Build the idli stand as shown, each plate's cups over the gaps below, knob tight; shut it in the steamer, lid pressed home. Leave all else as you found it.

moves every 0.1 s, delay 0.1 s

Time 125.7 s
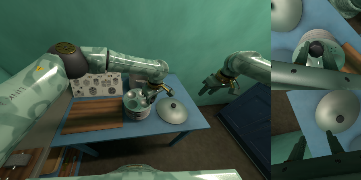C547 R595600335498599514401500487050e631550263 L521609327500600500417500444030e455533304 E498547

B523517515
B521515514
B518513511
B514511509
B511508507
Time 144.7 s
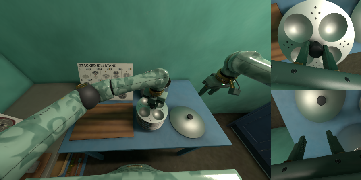C547 R595600335498599514401500488050e631550263 L524617323500600500585500448030e455565300 E498547

L499500500501557500500
L499501500501557501500
L499501500501557501500
L499500500501545501500
L499500500501522501500
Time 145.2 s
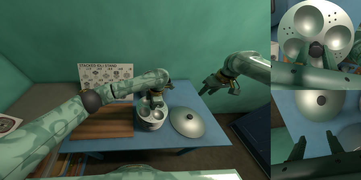C547 R595600335498599514401500488050e631550263 L524617323501600500499500400030e456569298 E498547

hold
hold
L499500500500498500514
L499500500500493500500
L500499500501474500500
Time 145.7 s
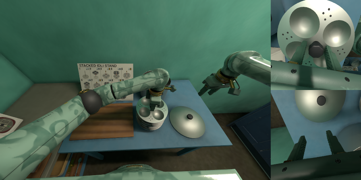C547 R595600335498599514401500488050e631549263 L523617323500600499490500400044e456570298 E498547

L500499500501454500500
L500499499500444499500
L500499499500442499500
L500499499500442500500
L500500500500442500500
